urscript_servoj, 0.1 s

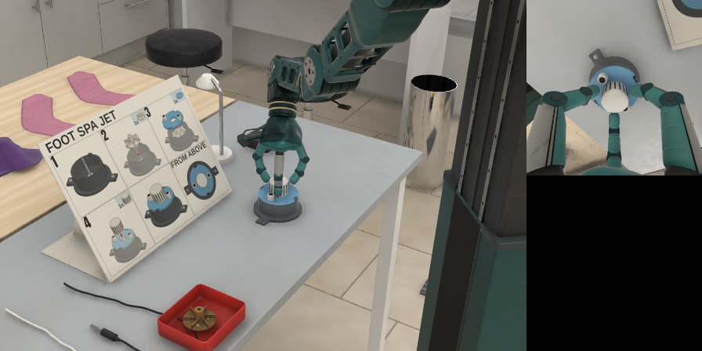R joints 80 40 35 16 -112 24, 181 -417 76, 1 0 -100, -23 -97 0, 51, tips 0 -34 152, 30 17 152, -30 17 152. Torso joints 811. Base. Camera 441 981 899, -14 -86 -50, -99 15 2
servoj([1.4017, 0.7025, 0.6106, 0.2792, -1.9536, 0.4154])
rq_move(166)
set_thumb([0.000, -0.034, 0.152])
set_index([0.030, 0.017, 0.152])
set_middle([-0.030, 0.017, 0.152])
set_torso([0.811])
set_base([0.000, 0.000, 0.0000])

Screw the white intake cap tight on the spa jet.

servoj([1.3359, 0.7680, 0.4788, 0.0081, -1.9449, 0.0124])
set_index([0.030, 0.018, 0.152])
set_base([0.000, 0.000, 0.0003])
